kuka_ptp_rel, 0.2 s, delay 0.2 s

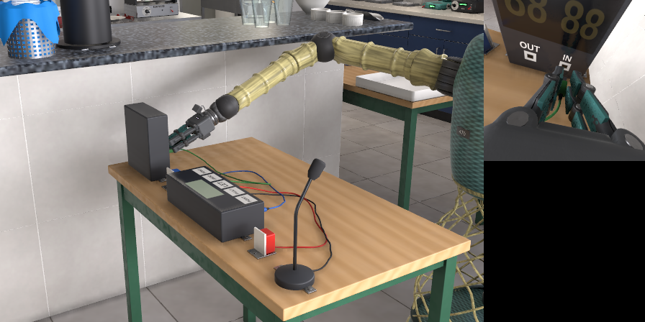R joints 105 58 56 84 40 9 64, 1002 -474 65, 89 20 -42, 22 -98 0, 15. Torso joints 523. Base. Camera 1418 1517 731, -30 -89 -34, -95 32 -1

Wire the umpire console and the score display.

PTP_REL {A1 -0.17, A2 -0.61, A3 -0.07, A4 -0.71, A5 0.20, A6 -0.22, A7 0.08}
GRIP(0.0)
